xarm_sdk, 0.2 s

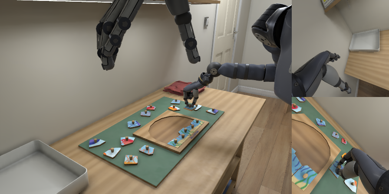R 204 -579 80, -1 0 -100, 84 -54 -1, 2, tips 15 34 125, 16 57 126, 7 44 68, -10 41 60, -21 40 55. L 506 138 483, 0 0 -100, -100 0 0, 96, tips 15 12 123, 21 -106 124, 4 -106 125, -13 -107 122, -28 -104 102. Base. Camera 549 435 543, -10 -92 -37, -99 12 -1
right.set_servo_cartesian([203.8, -578.6, 79.6, -179.7, 0.4, 57.5])
right.set_gripper_position(16)
right.move_thumb(15.2, 33.7, 124.9)
right.move_index(16.0, 57.4, 126.3)
right.move_middle(6.7, 43.7, 67.7)
right.move_ring(-9.6, 41.0, 60.3)
right.move_little(-21.5, 40.1, 55.1)
left.set_servo_cartesian([506.2, 137.7, 483.1, 180.0, 0.0, -90.0])
left.set_gripper_position(850)
left.move_thumb(15.1, 12.0, 123.1)
left.move_index(21.1, -105.7, 124.2)
left.move_middle(4.0, -106.2, 125.3)
left.move_ring(-12.5, -106.9, 121.6)
left.move_little(-28.1, -104.4, 102.2)
base.move(0.0, 0.0, 0.0)

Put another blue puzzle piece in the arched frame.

right.set_servo_cartesian([209.5, -565.8, 79.5, -179.9, -0.1, 78.5])
right.set_gripper_position(0)
right.move_thumb(16.2, 40.7, 122.9)
right.move_index(16.9, 51.3, 124.6)
right.move_middle(6.6, 43.6, 68.3)
right.move_ring(-9.7, 41.1, 60.0)
right.move_little(-21.5, 40.1, 54.2)
left.set_servo_cartesian([506.7, 137.7, 483.1, 180.0, 0.0, -90.0])
base.move(0.2, -0.1, 0.0)
